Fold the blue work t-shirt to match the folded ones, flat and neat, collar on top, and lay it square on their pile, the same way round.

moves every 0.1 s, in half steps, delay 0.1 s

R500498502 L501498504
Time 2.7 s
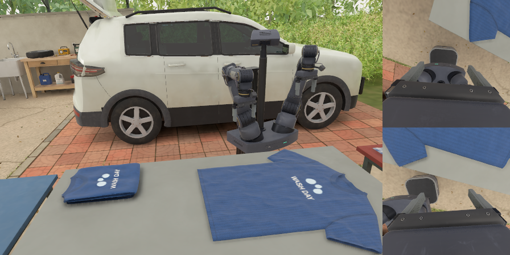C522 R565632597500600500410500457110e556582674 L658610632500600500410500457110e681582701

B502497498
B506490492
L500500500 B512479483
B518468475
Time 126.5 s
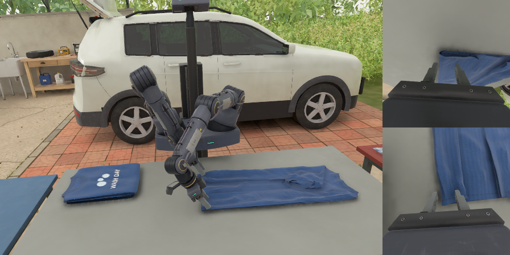C522 R506679541550586494502492400043e448557530 L508679481549586513489492599043e513591534

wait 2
R500502502 L502500502
R500506502 L502504500
R500510500 L500508500
R500514500 L500512502
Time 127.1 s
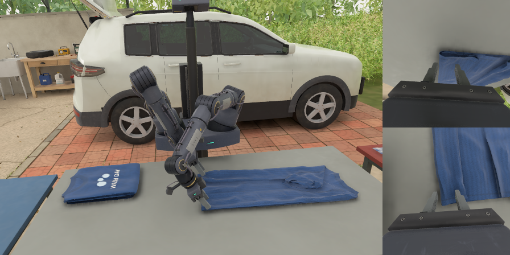C522 R506679540550586494502492400043e448557529 L508679481549586513489492599043e513592534

R498516500 L500516502
R498518502 L500518502
R500518500 L500516502
R500516502 L500514502
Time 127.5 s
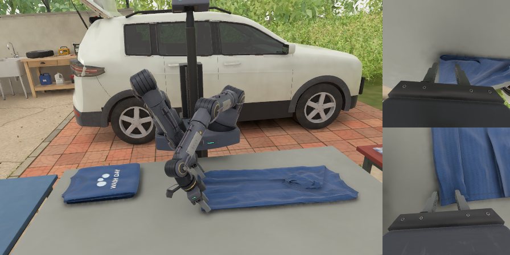C522 R506682540551586494502492400043e448561527 L508683481549586513489492599043e513595534

R500510500 L500508502
R500506502 L502504502
L502502502
hold
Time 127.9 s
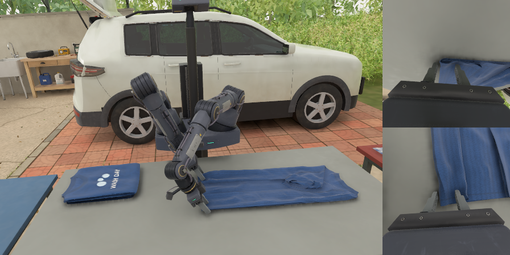C522 R506685540551586494502492400043e448563526 L508685481549586513489492599043e512597534

hold
hold
R500502498502500500495 L502500504498500500495
R500502496502500500490 L501500506498500500490
R500502496 L499500508
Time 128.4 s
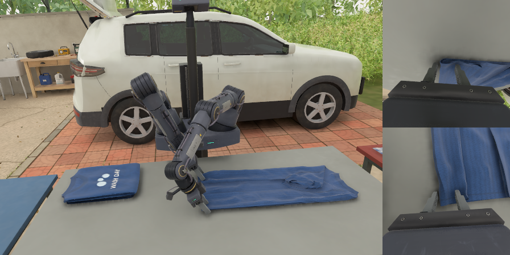C522 R506685540551586494502492400043e448564526 L508685481549586513489492599043e512597534

R500502498500500500486 L499500508500500500486
R500502496
R500502498502500502492 L501500506500500502493
R500502498 L501500508
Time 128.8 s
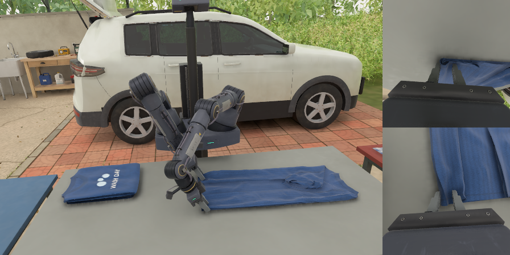C522 R506685538551586494502492400029e447564526 L508685482549586512489492599029e512596534

R502502500502500502496 L501500508500500500495
R500502498 L501500508
R500502498500500500494 L501502508498500500495
R500502498 L501500508
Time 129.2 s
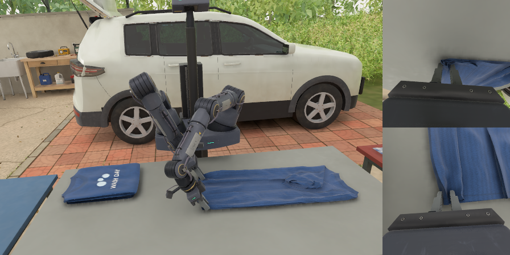C522 R506685537551586494502492400018e447563526 L508685483549586513489492599018e512594534

R502502498502500500496 L501500508500500500496
R502502496
R500502498 L499502506
hold
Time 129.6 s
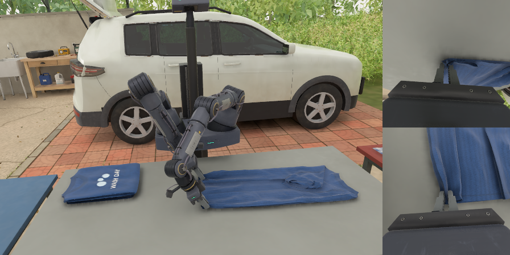C522 R506685536551586495502492400009e446563526 L508685484549586512489492599010e512593535

hold
R502502500500500502497 L502500504500500502496
hold
L501502506
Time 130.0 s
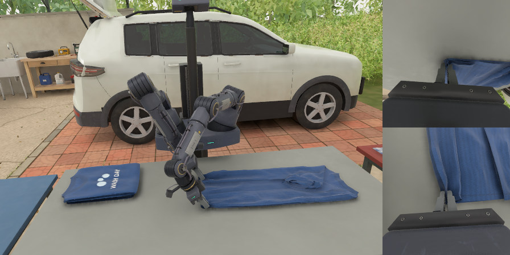C522 R506684536551586495502492400005e446563526 L507684484549586512489492599005e512592535

L500502504500500500503
R500502502 L500500504500500500495
R500502502500500500490
hold
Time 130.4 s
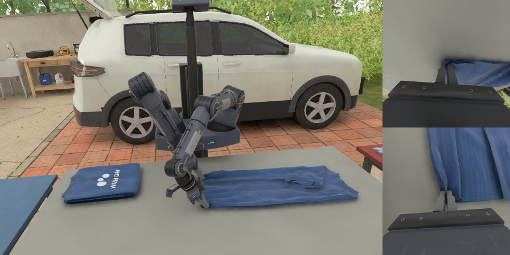C522 R506684536551586495502492400005e446563526 L507684485549586512489492599005e512592535

hold
hold
hold
hold
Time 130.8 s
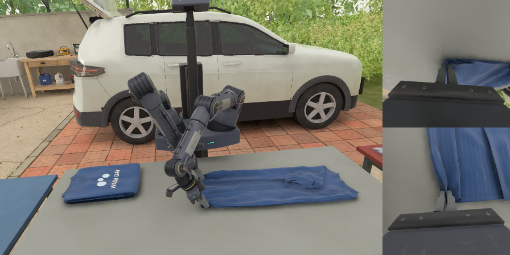C522 R506684536551586494502492400004e446563526 L507684485549586512489492599004e512592535

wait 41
R498498502 L498496502
R494494501500502502500 L496492502500500502500
R490486501500502504500 L490484501500500504500
R488478503499500506500 L488478501499500506500
R484472502499500508500 L482472500499500508500
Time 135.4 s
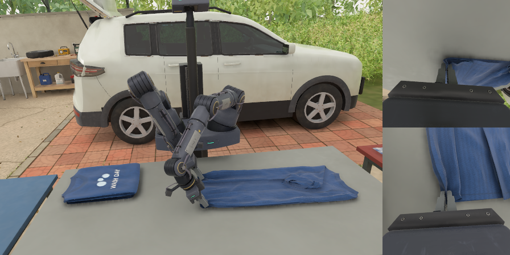C522 R504683536550587494501492400004e445561527 L506683485548587512489492599004e512591535

R480470500499500510500 L480468500499500510500
R478470502499500510500 L478468500499500510500
R476470502499500510500 L476468500499500510500
R476470500501500510500 L474470500499500510500
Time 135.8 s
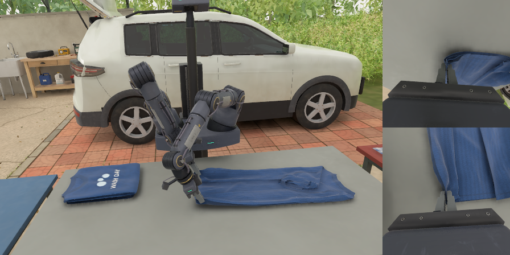C522 R500677536544589494502492400004e446552533 L502677484542590512490492599004e513586536

R474470500501500510500 L474470500499500510500
R470472499499500512500 L472472499499500512500
R468474501499500514500 L468474499499500514500
R468476501499500514500 L468474499499500514500
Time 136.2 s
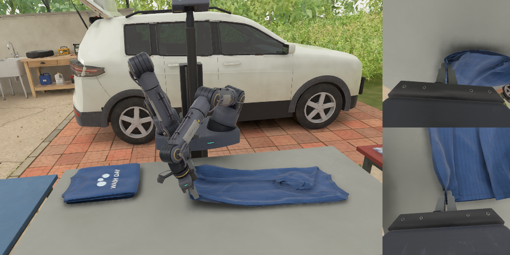C522 R494671535538592493503492400004e445544541 L496671484536593511491491599004e513582536

R466476499499500514500 L466476501499500514500
R466476499499500514500 L466474501499500514500
R466474499499500514500 L466474499499500514500
R470474499499500514500 L468472499499500514500
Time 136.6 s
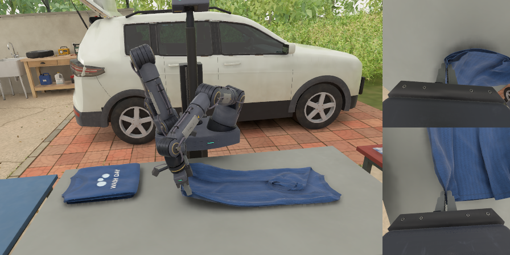C522 R487667535528596493503491400004e447537549 L489667483527596511491491599004e514579537

R472474499501500514500 L472474501499500514500
R476470500501500514500 L476470500499500514500
R478468500499500514500 L478468500501500514500
R482466500499498514500 L480466500501500514500
